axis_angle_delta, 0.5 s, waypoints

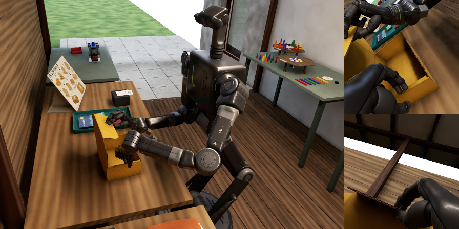R 502 -31 1023, 90 43 -6, 7 1 100, 0, tips 15 42 123, 23 56 125, 5 59 127, -10 43 56, -22 42 51. L 451 125 898, 1 -2 -100, -10 100 -3, 20, tips 15 -29 125, 24 -65 125, 7 -65 125, -10 -40 66, -21 -39 59. Base. Camera 656 1136 1728, -33 -81 -48, -94 35 5

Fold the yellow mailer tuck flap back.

right position: -0.1 -0.3 2.2; rotation: -0.07 1.00 0.00 11.0; gripper: 0.0; thumb: 0.0 -0.1 0.0; index: 0.0 0.0 0.0; middle: 0.0 0.0 0.0; ring: 0.0 0.0 -0.1; little: 0.1 -0.1 0.1
left position: -0.1 0.2 -1.2; rotation: 0.99 0.16 0.04 1.3; gripper: 2.6; thumb: 0.0 0.0 0.0; index: 0.2 -1.0 0.2; middle: 0.0 0.1 0.0; ring: 0.0 0.0 0.0; little: 0.0 0.0 0.0
base: 0.0 0.0 0.0
